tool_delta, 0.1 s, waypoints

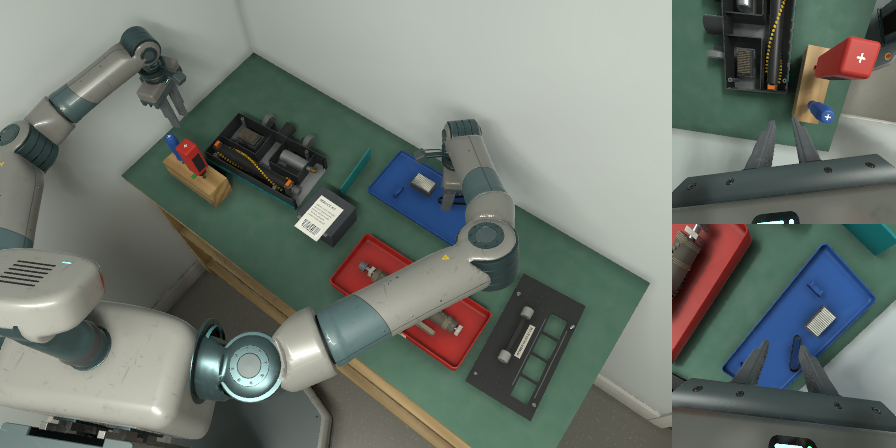R 204 1202 667, -1 100 0, 10 0 100, 56. L -507 1115 889, 0 100 0, -34 0 -94, 30. Base. Camera 1297, -6 89 44, 100 7 0

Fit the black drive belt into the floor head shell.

R426516532500499505500 L499500500501500498500 B500500500
